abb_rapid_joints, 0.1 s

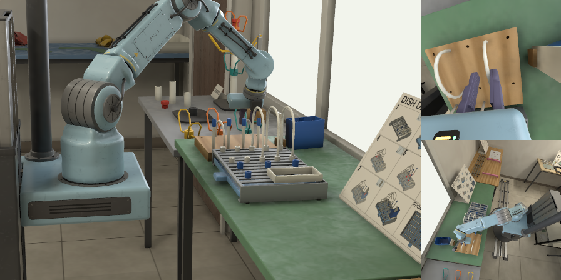R joints -47 53 -24 82 37 57 73, 562 401 64, -1 36 -93, 100 0 -1, 21. Torso joints 480. Base. Camera -33 -1624 538, 22 94 -25, 98 -22 2
MoveAbsJ [-47.2,52.7,-24.0,81.8,36.9,57.0,72.9], vmax, fine, tool0;
g_MoveTo 21.0;
Set_torso [479.8];
Set_base [0.0,0.0,0.0];

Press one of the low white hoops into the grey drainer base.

Set_base [0.0,-0.1,0.0];
